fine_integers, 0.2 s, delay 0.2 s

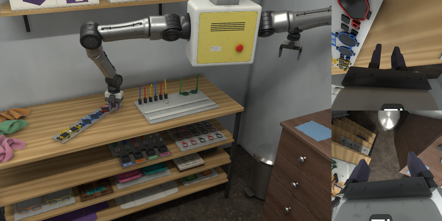R 241 -520 306, 0 0 -100, -57 -82 0, 94. L 166 539 68, -8 7 -99, -27 -96 -5, 27. Base. Camera -1389 459 959, 85 -12 -51, -14 -99 0
24068,-52000,30591,-29955,9407,25,9400,16632,53948,6784,-30512,4091,1303,2733,0,0,0

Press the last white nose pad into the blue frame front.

24088,-52017,30610,-29953,9406,25,9400,19046,42612,6714,-30709,-3257,777,2733,-7,3,4
